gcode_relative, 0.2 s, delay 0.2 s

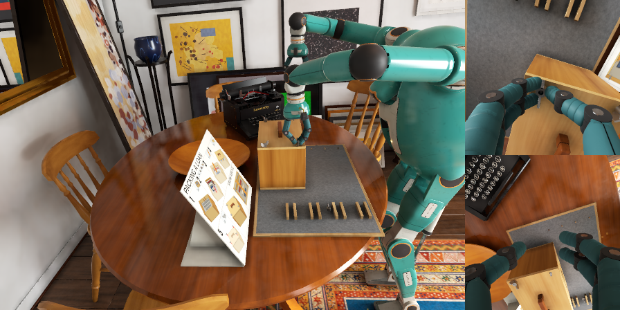R 440 -291 337, 0 -1 -100, -96 27 0, 40, tips 0 -29 145, 12 28 146, -12 28 147. L 475 129 214, -3 -2 -100, 97 22 -4, 4, tips 0 12 145, 12 -8 147, -12 -11 147. Base. Camera 567 1274 736, 12 -89 -44, -99 -8 -9

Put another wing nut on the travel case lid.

T1 G91 G1 X0.0 Y0.0 Z0.0 A0.0 B0.0 C0.0 S40.3
T2 G91 G1 X0.0 Y0.0 Z0.0 A0.0 B0.0 C0.0 S11.1
T2 M100 (thumb) 0.0 3.1 0.2
T2 M100 (index) 0.0 -3.4 -0.1
T2 M100 (middle) 0.0 -3.5 0.0
